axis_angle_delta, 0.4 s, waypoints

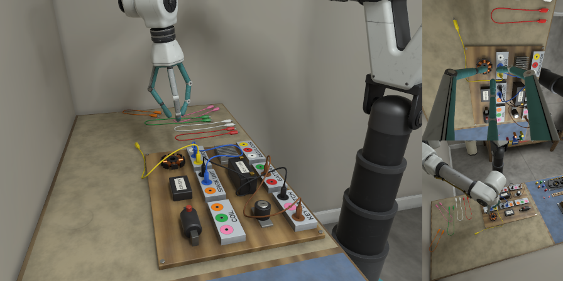R 429 -366 148, -12 -1 -99, -66 75 7, 28, tips 0 -22 200, 15 8 200, -19 12 199. Base. Camera 785 384 474, -48 -76 -44, -85 53 0

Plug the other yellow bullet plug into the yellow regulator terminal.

position: 3.4 -8.4 -0.1; rotation: -0.03 0.03 1.00 35.0; gripper: 2.8; thumb: 0.0 0.0 0.0; index: 0.0 0.0 0.0; middle: 0.0 0.1 -0.1
base: 0.0 0.0 0.0
